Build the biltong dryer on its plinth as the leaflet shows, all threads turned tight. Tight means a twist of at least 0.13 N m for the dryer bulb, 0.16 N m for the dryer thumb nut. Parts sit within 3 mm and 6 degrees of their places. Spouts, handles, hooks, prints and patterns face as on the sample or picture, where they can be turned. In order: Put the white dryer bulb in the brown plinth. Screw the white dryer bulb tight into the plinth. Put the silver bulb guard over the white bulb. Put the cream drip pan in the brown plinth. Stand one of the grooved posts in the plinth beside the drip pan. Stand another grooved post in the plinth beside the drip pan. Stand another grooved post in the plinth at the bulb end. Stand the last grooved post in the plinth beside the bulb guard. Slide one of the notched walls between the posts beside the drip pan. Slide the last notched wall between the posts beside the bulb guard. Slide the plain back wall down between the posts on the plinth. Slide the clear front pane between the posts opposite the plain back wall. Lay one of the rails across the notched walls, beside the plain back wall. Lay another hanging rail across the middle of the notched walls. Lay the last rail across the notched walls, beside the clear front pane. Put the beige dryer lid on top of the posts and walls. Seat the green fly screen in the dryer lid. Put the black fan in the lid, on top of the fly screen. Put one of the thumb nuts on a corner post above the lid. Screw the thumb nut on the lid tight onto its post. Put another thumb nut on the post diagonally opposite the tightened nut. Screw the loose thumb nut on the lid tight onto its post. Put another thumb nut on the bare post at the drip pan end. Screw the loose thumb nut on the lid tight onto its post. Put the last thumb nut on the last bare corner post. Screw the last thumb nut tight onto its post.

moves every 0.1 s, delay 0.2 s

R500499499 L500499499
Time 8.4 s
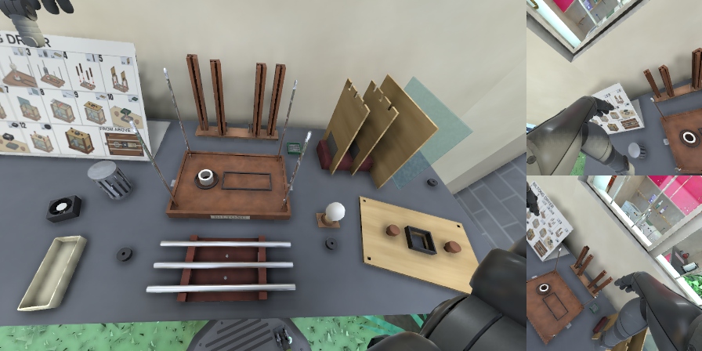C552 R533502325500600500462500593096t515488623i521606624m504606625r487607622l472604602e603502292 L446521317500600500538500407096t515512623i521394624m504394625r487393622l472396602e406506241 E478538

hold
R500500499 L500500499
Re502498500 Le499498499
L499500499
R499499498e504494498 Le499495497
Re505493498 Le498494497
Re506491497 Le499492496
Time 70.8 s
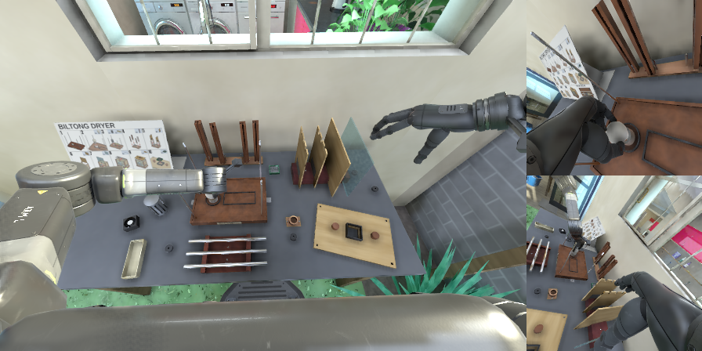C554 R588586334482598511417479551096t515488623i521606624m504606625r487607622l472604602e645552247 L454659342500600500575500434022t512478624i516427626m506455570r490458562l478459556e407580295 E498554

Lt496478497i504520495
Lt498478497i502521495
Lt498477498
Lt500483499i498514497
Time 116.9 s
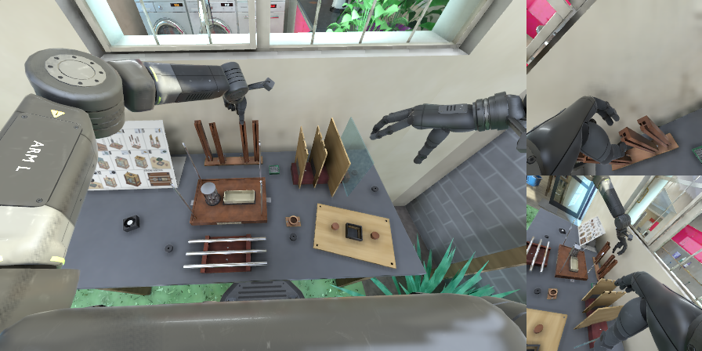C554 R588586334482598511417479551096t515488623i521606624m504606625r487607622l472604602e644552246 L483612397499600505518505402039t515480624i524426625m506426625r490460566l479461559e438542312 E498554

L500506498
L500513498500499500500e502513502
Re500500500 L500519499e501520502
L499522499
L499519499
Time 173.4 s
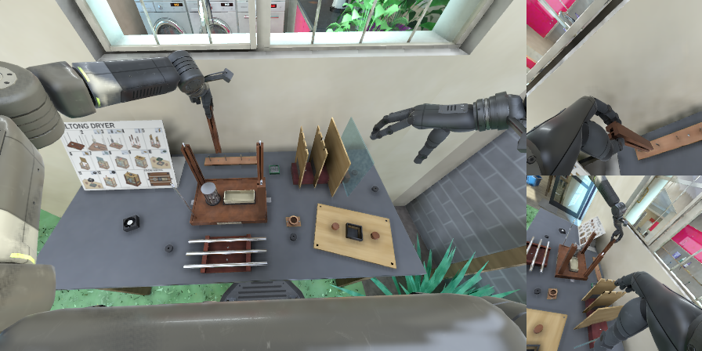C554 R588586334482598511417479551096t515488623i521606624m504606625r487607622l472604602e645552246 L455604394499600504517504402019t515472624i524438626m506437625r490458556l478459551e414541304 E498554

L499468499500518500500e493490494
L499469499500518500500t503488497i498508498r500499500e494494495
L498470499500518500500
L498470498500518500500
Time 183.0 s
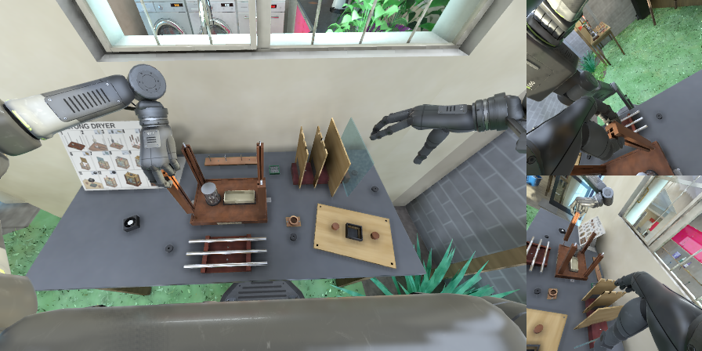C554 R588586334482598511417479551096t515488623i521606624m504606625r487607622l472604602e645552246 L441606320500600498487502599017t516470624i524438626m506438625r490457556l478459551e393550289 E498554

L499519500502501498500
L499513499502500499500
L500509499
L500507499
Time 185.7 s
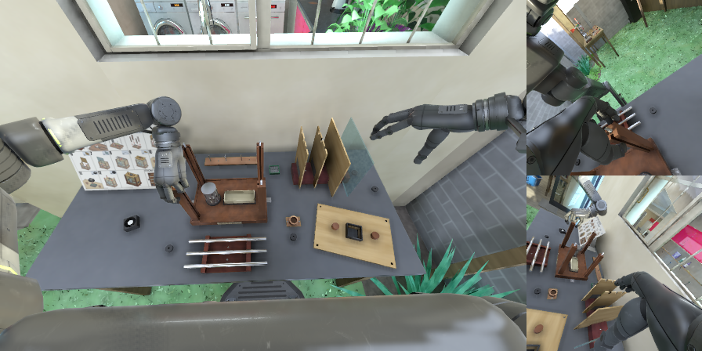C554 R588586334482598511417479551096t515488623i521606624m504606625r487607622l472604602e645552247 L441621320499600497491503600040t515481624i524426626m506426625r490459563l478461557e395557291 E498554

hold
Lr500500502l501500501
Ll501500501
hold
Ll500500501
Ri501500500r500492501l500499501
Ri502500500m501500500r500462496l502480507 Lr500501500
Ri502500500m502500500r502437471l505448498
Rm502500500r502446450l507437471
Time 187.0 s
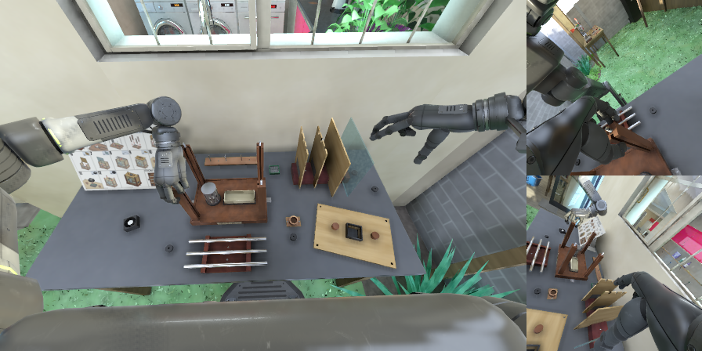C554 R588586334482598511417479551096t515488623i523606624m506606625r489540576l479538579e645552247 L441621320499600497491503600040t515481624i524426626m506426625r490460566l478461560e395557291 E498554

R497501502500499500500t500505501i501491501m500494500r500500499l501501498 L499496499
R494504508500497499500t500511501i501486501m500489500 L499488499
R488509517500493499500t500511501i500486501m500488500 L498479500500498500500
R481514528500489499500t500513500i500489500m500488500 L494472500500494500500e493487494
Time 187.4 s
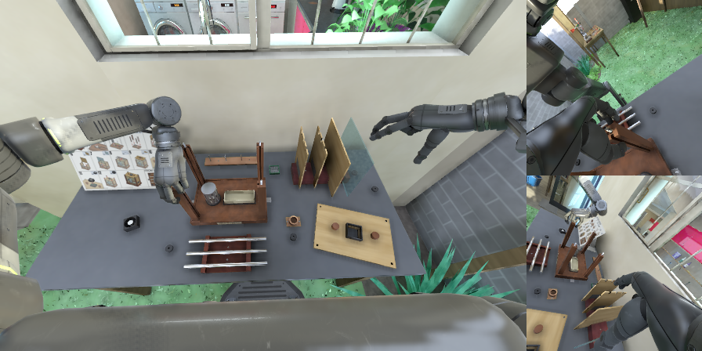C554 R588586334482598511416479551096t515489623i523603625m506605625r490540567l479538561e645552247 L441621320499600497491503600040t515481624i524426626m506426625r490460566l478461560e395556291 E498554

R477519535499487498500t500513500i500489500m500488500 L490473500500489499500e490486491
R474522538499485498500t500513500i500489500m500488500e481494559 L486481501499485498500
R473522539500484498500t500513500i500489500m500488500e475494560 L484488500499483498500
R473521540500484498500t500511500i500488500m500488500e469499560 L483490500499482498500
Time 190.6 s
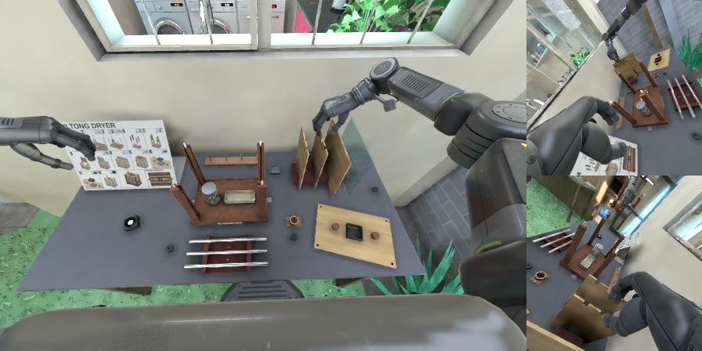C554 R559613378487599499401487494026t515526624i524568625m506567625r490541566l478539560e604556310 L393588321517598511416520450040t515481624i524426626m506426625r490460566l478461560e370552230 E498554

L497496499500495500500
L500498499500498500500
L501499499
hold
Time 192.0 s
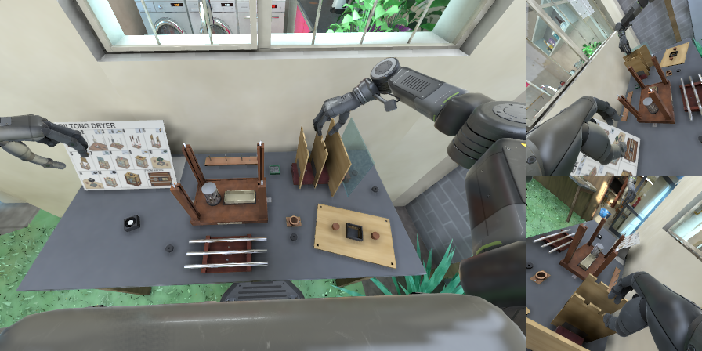C554 R559613378487599499401487494026t515526624i524568625m506567625r490541566l478539560e604556310 L391586321516598513423520439040t515481624i524426626m506426625r490460566l478461560e371552226 E498554

R502520500
R501521500
R501520499
R501516499
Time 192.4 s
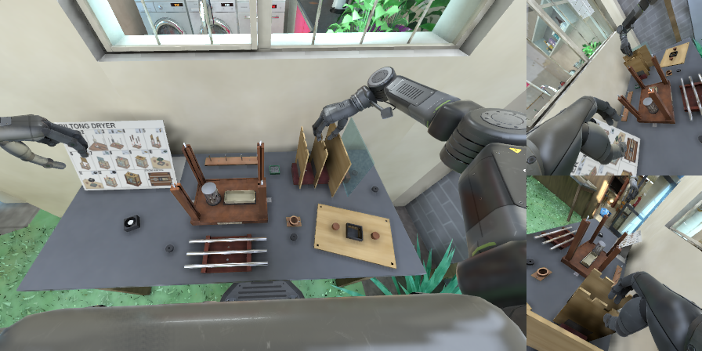C554 R560620378487599499401487494026t515526624i524568625m506567625r490541566l478539560e603560310 L391586321516598513423520439040t515481624i524426626m506426625r490460566l478461560e371552227 E498554

R501510499
R501504499
hold
R502499499
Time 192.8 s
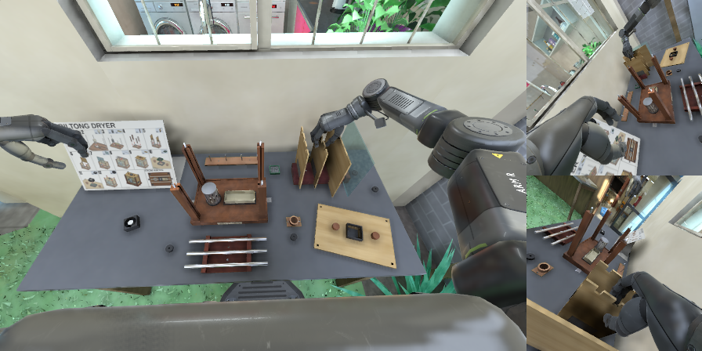C554 R560627378487599499401487494026t515526624i524568625m506567625r490541566l478539560e601564311 L391586321516598513423520439040t515481624i524426626m506426625r490460566l478461560e371552226 E498554

Rt500503500i500497500m500497500
Rt500505500i500495500m500495500
R501499499t500505500i500495500m500495500
Rt500505500i500494500m500495500
Rt500504500i500494500m500495500
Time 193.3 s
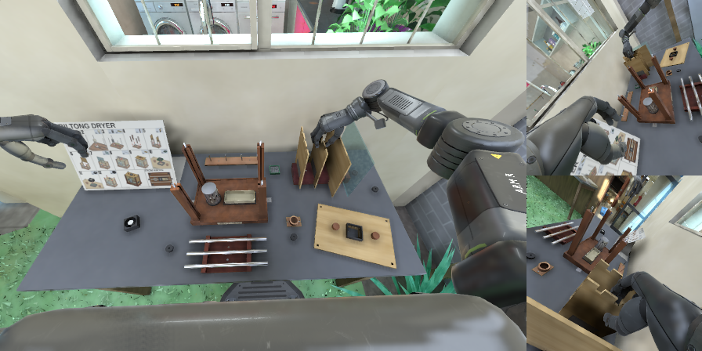C554 R560628378487599499401487494021t515529624i524565626m506564625r490541566l478539560e601565311 L391586321516598513423520439040t515481624i524426626m506426625r490460566l478461560e371552226 E498554

Rt500504500i500494500m500495500
Rt500504500i500494500m500495500
Rt500505500i500494500m500495500
Rt500505500i500494500m500495500
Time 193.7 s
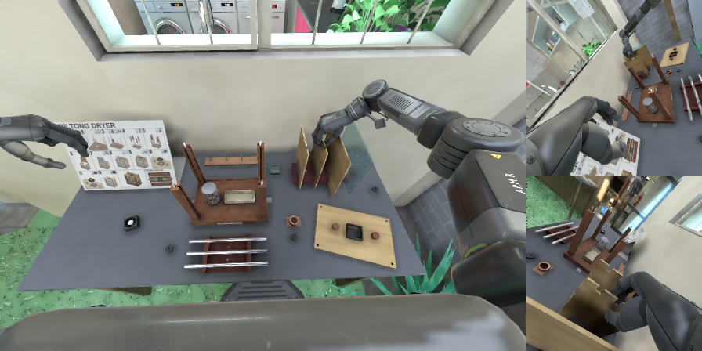C554 R560628378487599499401487494009t515534624i524558626m506558626r490541566l478539560e601565311 L391587321516598513423520439040t515481624i524426626m506426625r490460566l478461560e371552226 E498554

Rt500501500m500497500
Rt500505498i499497498m500498498r500500499l500500499
Rt501510496i498496497m500497497r500500497l501500497
Rt501512496
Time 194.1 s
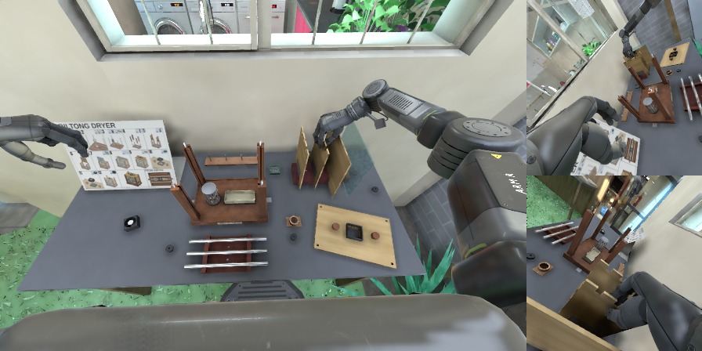C554 R560627378487599499401487494002t515536625i525553626m506554626r490541566l478539560e601565311 L391586321516598513423520439040t515481624i524426626m506426625r490460566l478461560e371552227 E498554

Ri499495498m500496498r500500497
Ri499494498m500495498r500500497l501500497
hold
Rr500500497
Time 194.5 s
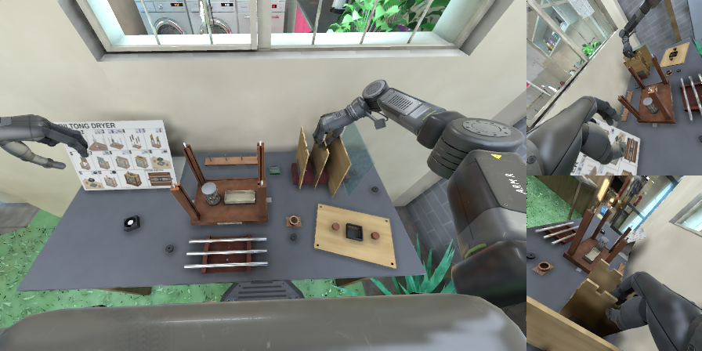C554 R560628378487599499401487494001t515538624i524554625m506554625r490541563l479539557e601565310 L391586321516598513423520439040t515481624i524426626m506426625r490460566l478461560e371552226 E498554

R501498499r500500497l500500498
R501492499
R501485499r500501497l500500498
R501477499
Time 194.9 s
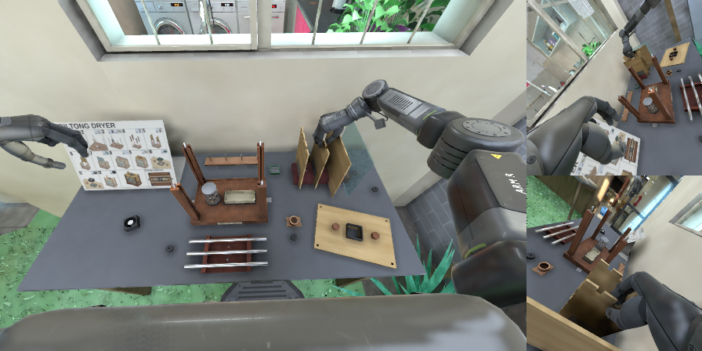C554 R560627378487599499401487494000t515538624i524553625m507554625r490540560l479540554e601565311 L391586321516598513423520439040t515481624i524426626m506426625r490460566l478461560e371552226 E498554

R501473498
R501476499r499501499l500501499
R501484499
R500492499
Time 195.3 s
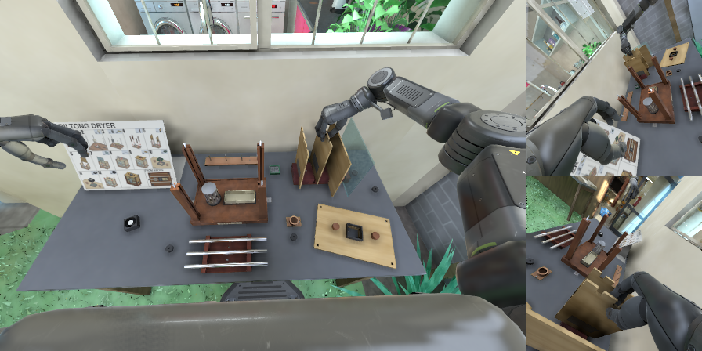C554 R560618378487599499401487494000t515538624i524553625m507554625r490541557l479540552e603561310 L391586321516598513423520439040t515481624i524426626m506426625r490460566l478461560e371552226 E498554

R501497499r500501499l500501499
hold
hold
R501497499
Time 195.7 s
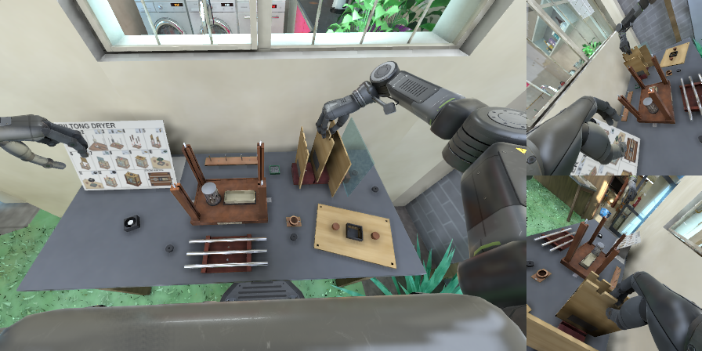C554 R560615378487599499401487494000t515538624i524553625m507554625r490542556l478541551e604559310 L391587321516598513423520439040t515481624i524426626m506426625r490460566l478461560e371552226 E498554

R501493499
R501486499
R501479499
R501469499
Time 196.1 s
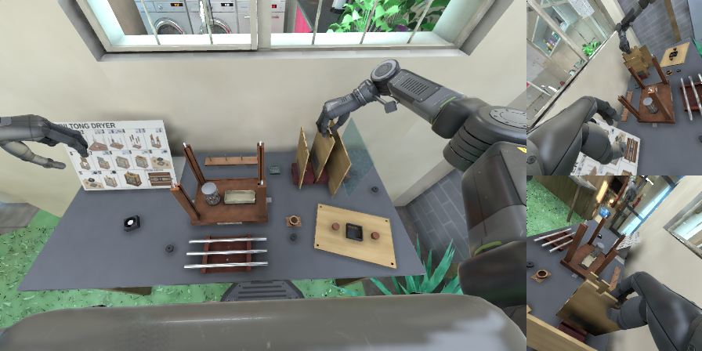C554 R560613378487599499401487494000t515538624i524553625m507554625r490542556l478541551e604558310 L391586321516598513423520439040t515481624i524426626m506426625r490460566l478461560e371552226 E498554

R501459498
R501452498e503476498
R501449498e500474498
R498447497e497475500
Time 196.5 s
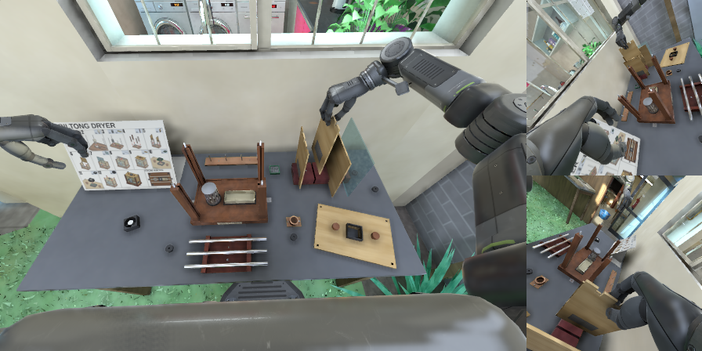C554 R560599378487599499401487494000t515538624i524553625m507554625r490542556l478541551e605553309 L391586321516598513423520439040t515481624i524426626m506426625r490460566l478461560e370552226 E498554

R493446495e497474498
R485452489501500500500
R476456483
R467466478t502510497m499495498
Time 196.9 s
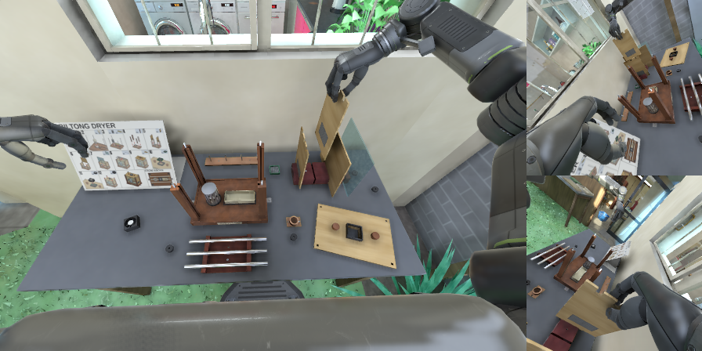C554 R558576377487599499401487494000t515538624i524553625m507554625r490542556l478541551e605541308 L391587321516598513423520439040t515481624i524426626m506426625r490460566l478461560e371552226 E498554

R461478474
R457487471500499501500e504490495
R456492471e502489495
R455494471
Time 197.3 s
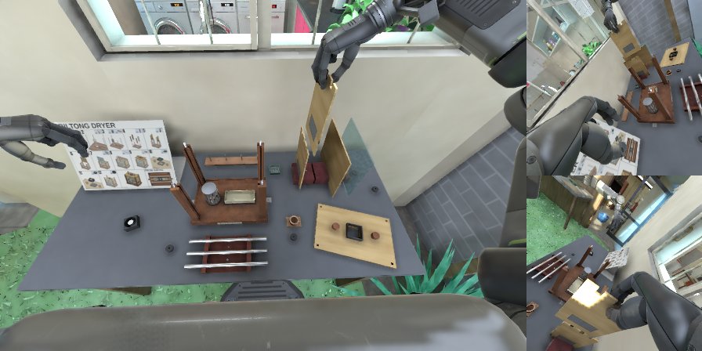C554 R542563367487599500401487494001t516538624i524553625m506554625r490542556l478541551e607535306 L391586321516598513423520439040t515481624i524426626m506426625r490460566l478461560e371552227 E498554

R455495471
R457495472
R461495474e490490503
R466495477501500500500e489488503
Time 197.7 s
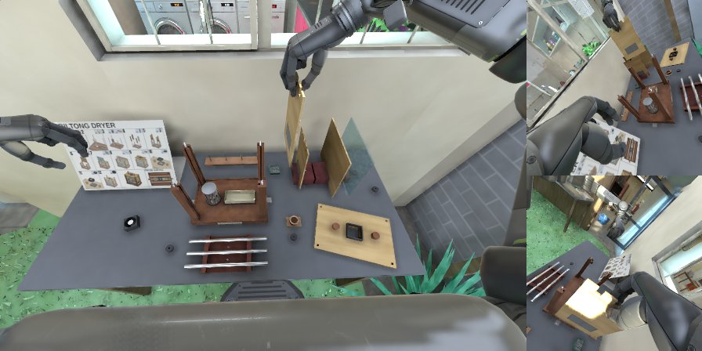C554 R522561354487599500401487493001t516538624i524553625m506553625r490542556l478541551e607531305 L391586321516598513423520439040t515481624i524426626m506426625r490460566l478461560e371552227 E498554

R472496481e490491503
R479496486500499501500e490494504 L502499499
R486498493498499501500
R492499500496500500500
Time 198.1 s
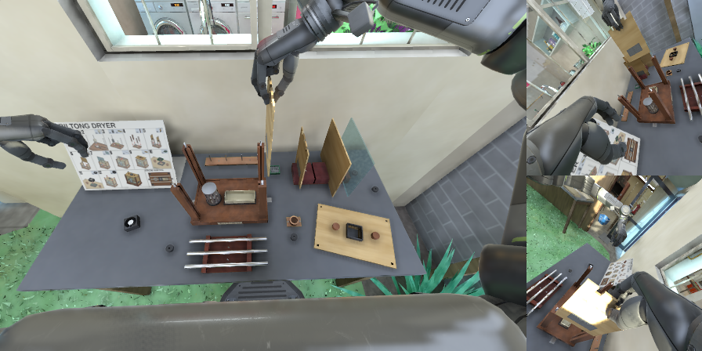C554 R508560345487599501401488493001t516538624i524553625m506553625r490542556l478541551e602527307 L391586321516598513423520439040t515481624i524426626m506426625r490460566l478461560e371552227 E498554

R496500505494500500500
R498501510492500500500
R500502513492500500500
R500503514492500500500
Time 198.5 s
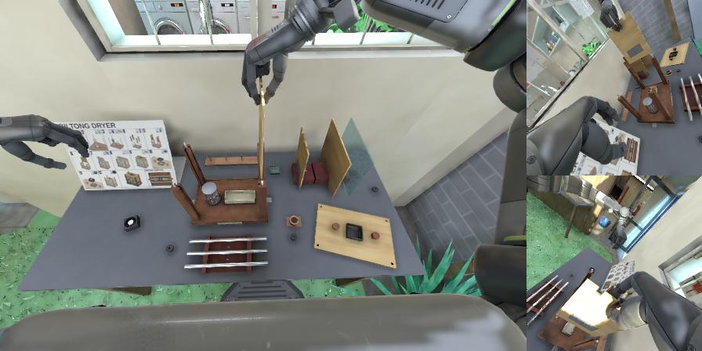C554 R504560345488599494401487493001t516538624i524553625m506553625r490542556l478541551e598527309 L391587321516598513423520439040t515481624i524426626m506426625r490460566l478461560e371552227 E498554

R501502512492500499500
R501502509493500499500
R501501507495500500500
R501500504
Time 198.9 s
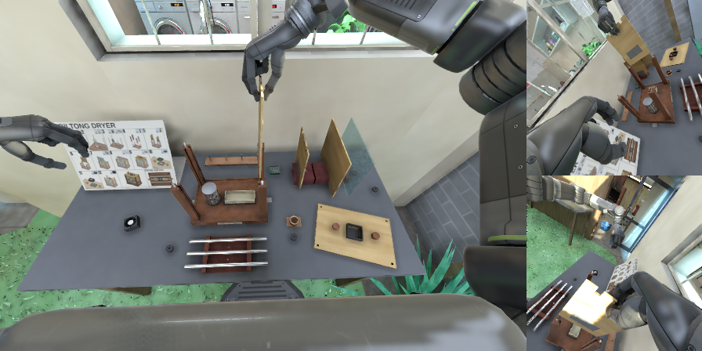C554 R504562350489598481401488495001t516538624i524553625m506553625r490542556l478541551e591530313 L391587321516598513423520439040t515481624i524426626m506426625r490460566l478461560e371552226 E498554

R501500502499501500500
hold
hold
hold
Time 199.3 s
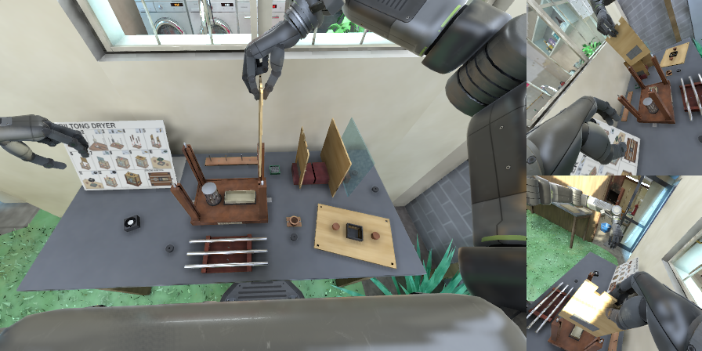C554 R503562352489597477401487496001t516538624i524553625m506553625r490542556l478541551e588531314 L391587321516598513423520439040t515481624i524426626m506426625r490460566l478461560e371552226 E498554

hold
R501500499
R502501499500499500500
R502503499
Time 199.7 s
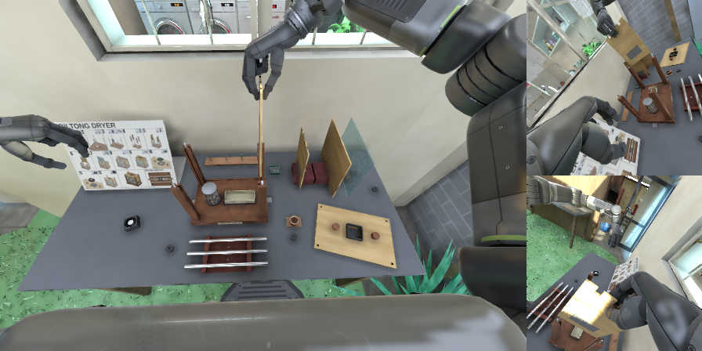C554 R503563352489597477401488496001t516538624i524553625m506553625r490542556l478541551e588531314 L391587321516598513423520439040t515481624i524426626m506426625r490460566l478461560e371552226 E498554

R502504499501500500500
R502505498
R501504499
R501502500
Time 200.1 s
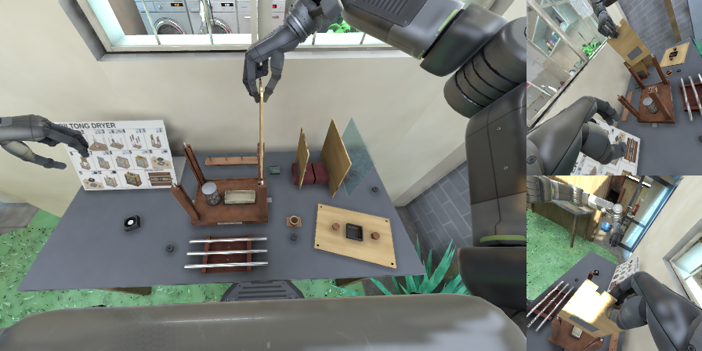C554 R504565352489597478401488495001t516538624i524553625m506553625r490542556l478541551e588532314 L391587321516598513423520439040t515481624i524426626m506426625r490460566l478461560e371552226 E498554

R501500502
R501499503
R503499503
R505499502500501500500
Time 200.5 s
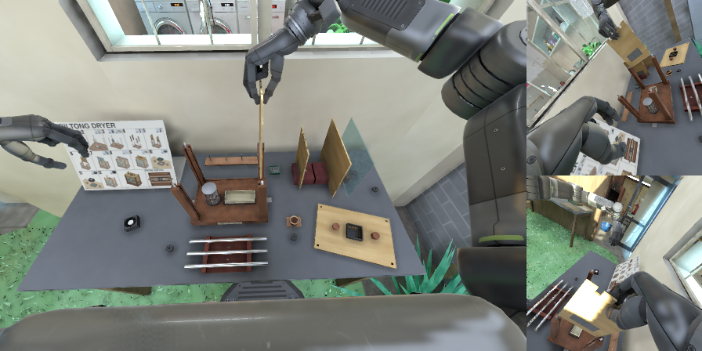C554 R504566353489597478401488495001t516538624i524553625m506553625r490542556l478541551e588533315 L391587321516598513423520439040t515481624i524426626m506426625r490460566l478461560e371552226 E498554

R506499500500502500500
R506498499500502500500
R506498500500502500500
R505499500501502500500
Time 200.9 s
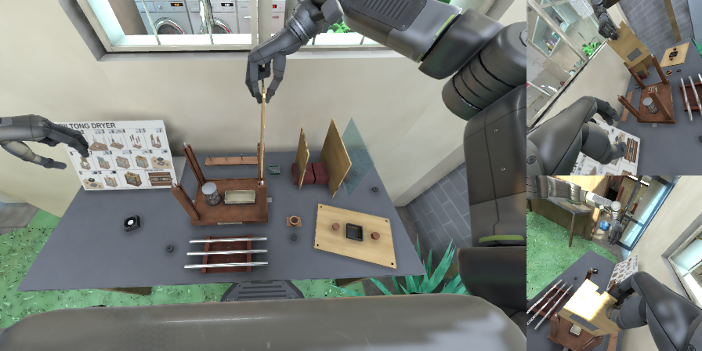C554 R505566354489597478401488497001t516538624i524553625m506553625r490542556l478541551e588534315 L391587321516598513423520439040t515481624i524426626m506426625r490460566l478461560e371552226 E498554

R502499499
R499499496502499501500t501511496i499495499m500496498
R497500493504498501500
R498501491506498500500
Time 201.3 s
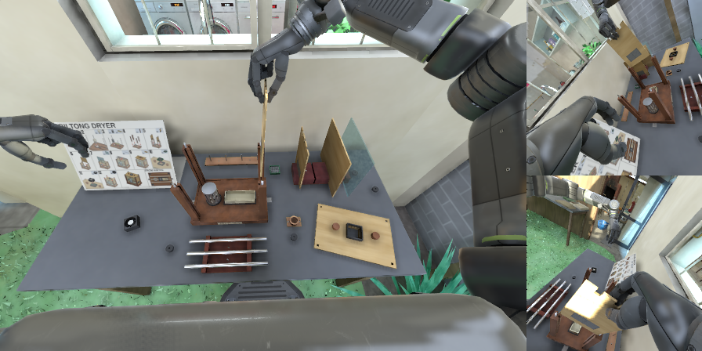C554 R506566354488597479401488499001t516538624i524553625m506553625r490542556l478541551e590533314 L391587321516598513423520439040t515481624i524426626m506426625r490460566l478461560e371552226 E498554

R500501490506499500500
R501501491505500500500
R502501493503500501500
R502501496502500500500
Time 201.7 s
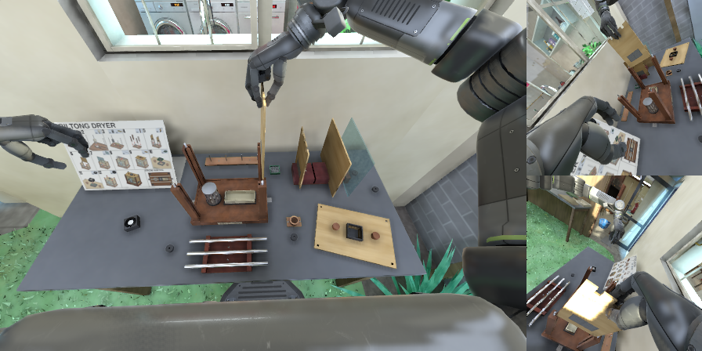C554 R505567351488598487401487496000t516538624i525553626m507554625r490542556l478541551e593533313 L391587321516598513423520439040t515481624i524426626m506426625r490460566l478461560e371552226 E498554

R501500498502500500500
hold
hold
hold
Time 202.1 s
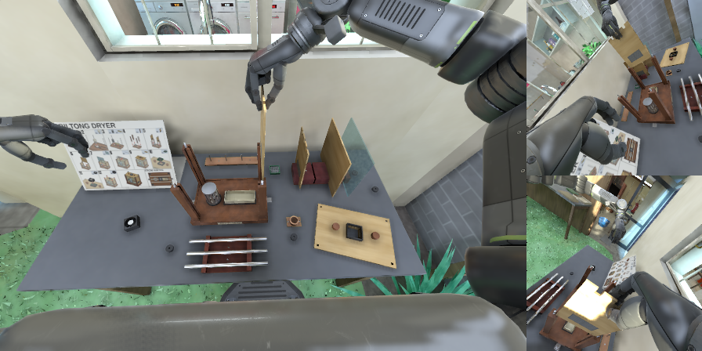C554 R505568350488599490401487495000t516538624i525553626m507554625r490542556l478541551e595533312 L391587321516598513423520439040t515481624i524426626m506426625r490460566l478461560e371552226 E498554

R501498498500501500500
R501498498501502500500
R501499498
R501500497502500500500
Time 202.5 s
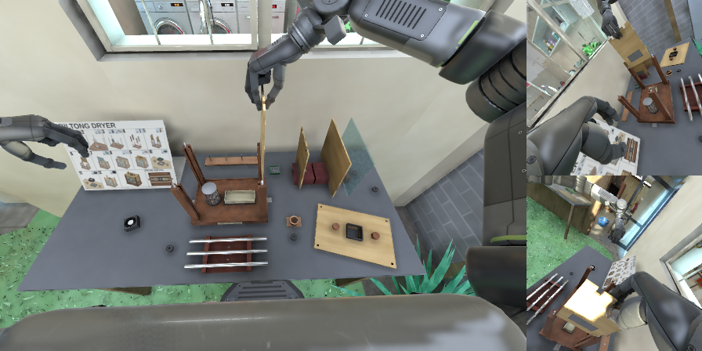C554 R505568350488599490401488496000t516538624i525553626m507554625r490542556l478541551e595533312 L391587321516598513423520439040t515481624i524426626m506426625r490460566l478461560e371552226 E498554

R501501497502500500500
R502501497
R502502497501500501500
R501503497502500501500
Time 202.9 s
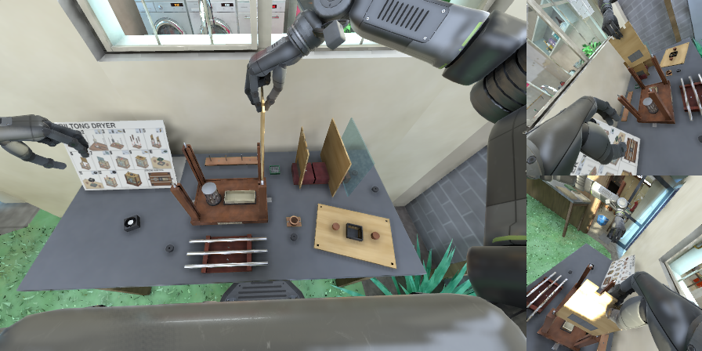C554 R505568349488599493401488496000t516538624i525553626m507554625r490542556l478541551e596533311 L391587321516598513423520439040t515481624i524426626m506426625r490460566l478461560e371552227 E498554

R501502496502500500500
R501502496502500500500
hold
hold
